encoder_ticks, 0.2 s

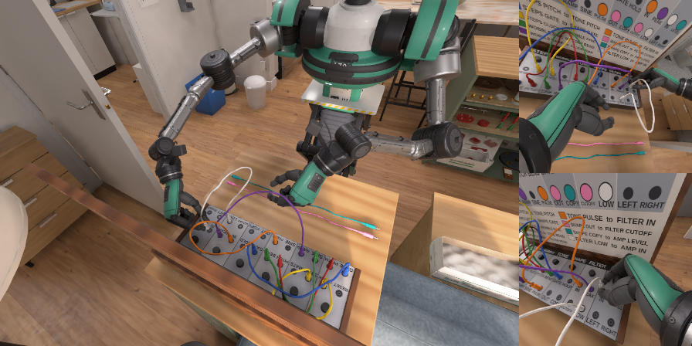R joints 79 31 -87 40 126 -46 1, 681 -177 100, -13 65 -75, 99 8 -11, 0, tips 14 36 124, 16 57 126, 7 44 66, -10 42 58, -21 41 53. L joints 42 22 -38 99 45 -67 83, 547 -32 161, -3 -82 -56, -92 -19 34, 7, tips 15 -31 124, 15 -62 125, 7 -44 75, -10 -40 66, -21 -39 59. Torso joints 337. Base. Camera 877 145 635, -57 -37 -73, -46 88 -8
2951,2401,1063,2508,3484,1519,2060,0,14,36,124,16,57,126,7,44,66,-10,42,58,-21,41,53,2531,2299,1612,3176,2562,1291,2993,7,15,-31,124,15,-62,125,7,-44,75,-10,-40,66,-21,-39,59,337,0,0,2048

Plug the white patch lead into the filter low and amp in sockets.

2945,2407,1069,2512,3490,1520,2055,0,16,44,122,17,50,124,7,44,66,-10,42,59,-21,41,53,2531,2298,1612,3176,2561,1291,2993,8,15,-31,125,15,-62,125,7,-43,75,-10,-40,66,-22,-39,59,337,0,0,2048
